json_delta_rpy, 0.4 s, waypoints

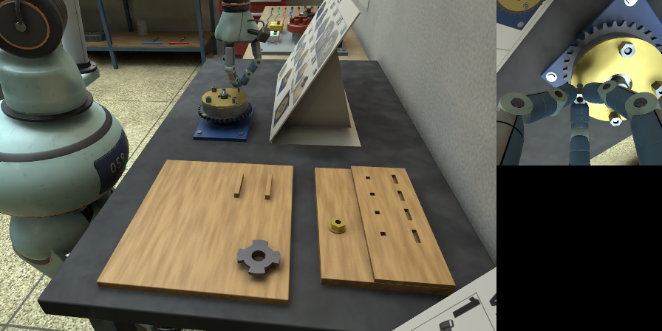R 328 153 959, -1 -1 -100, -97 -25 1, 7, tips 0 -11 146, 11 6 146, -9 6 146. Base. Camera 443 -610 1246, -11 82 -57, 99 11 -3

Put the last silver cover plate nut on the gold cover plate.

{"arm": {"position": {"x": -0.6, "y": -0.3, "z": -2.2}, "rotation": {"roll": 0.3, "pitch": 0.0, "yaw": -0.2}, "grip": 0.00, "thumb": {"thumb_x": 0.0, "thumb_y": 10.4, "thumb_z": -5.1}, "index": {"index_x": -13.0, "index_y": -6.8, "index_z": -7.9}, "middle": {"middle_x": 13.3, "middle_y": -8.3, "middle_z": -8.1}}, "base": {"forward": 0.1, "left": 0.0, "turn_left": 0.0}}
